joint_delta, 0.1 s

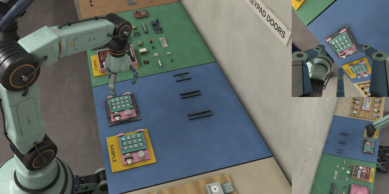R joints -32 -9 105 -4 76 94, 318 177 134, -10 1 -100, 49 -87 -6, 89, tips 0 -52 146, 46 26 146, -45 26 146. Torso joints 25. Base. Camera 288 -640 936, 10 66 -74, 97 -22 -6

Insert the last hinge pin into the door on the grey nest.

R485456541470467521501t500500500i501501500m500500500 B500500500
